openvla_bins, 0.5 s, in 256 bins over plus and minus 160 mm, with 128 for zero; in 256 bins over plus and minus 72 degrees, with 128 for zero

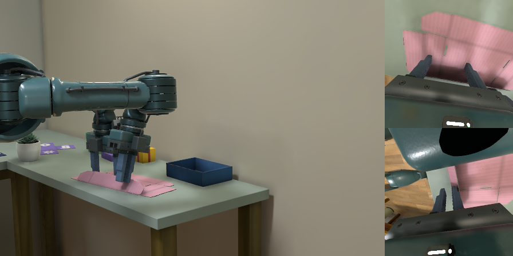R -181 130 1678, -18 98 -2, 63 13 77, 15. L -241 134 1799, 1 98 18, 76 10 -64, 79. Base. Camera 458, -1 -98 -18

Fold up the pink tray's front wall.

128 121 127 128 128 128 36 128 128 128 128 128 128 184 128 128 128
